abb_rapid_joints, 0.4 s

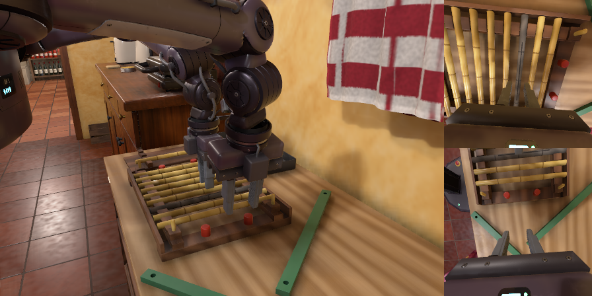R joints 110 49 -116 89 -73 23 30, 528 -259 143, -3 19 -98, 99 17 1, 37. L joints 100 -1 -112 72 -72 15 -6, 509 -40 86, 0 0 -100, 18 -98 0, 25. Torso joints 628. Base. Camera 385 -742 430, 21 91 -35, 97 -24 -3
T_ROB_R: MoveAbsJ [109.6,48.7,-116.1,88.6,-72.8,22.5,30.3], vmax, fine, tool0;
T_ROB_R: g_MoveTo 37.0;
T_ROB_L: MoveAbsJ [99.6,-0.8,-112.2,72.2,-71.6,15.5,-6.2], vmax, fine, tool0;
T_ROB_L: g_MoveTo 24.8;
Set_torso [628.2];
Set_base [0.0,0.0,0.0];

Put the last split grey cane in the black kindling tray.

T_ROB_R: MoveAbsJ [109.5,48.7,-116.1,88.5,-72.8,22.6,30.2], vmax, fine, tool0;
T_ROB_L: MoveAbsJ [98.7,-1.2,-112.7,71.5,-70.9,15.0,-6.3], vmax, fine, tool0;
